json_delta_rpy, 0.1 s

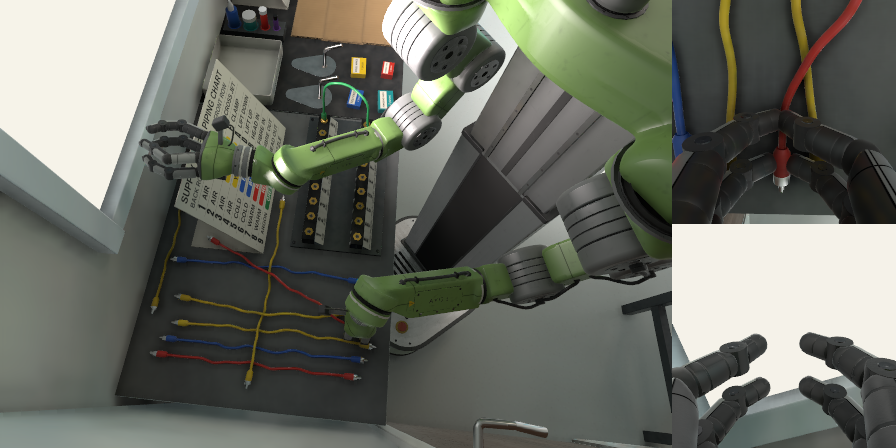R 545 -366 1136, 77 -62 17, -55 -78 -30, 23, tips 19 -19 146, 18 19 147, -18 19 147, -18 -19 146. L 365 74 817, 3 -3 -100, -63 -78 0, 0, tips 18 1 145, 18 -7 147, -18 -12 146, -18 9 145. Base. Camera 511 161 1776, -24 -31 -92, -84 55 3

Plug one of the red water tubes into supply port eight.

{}
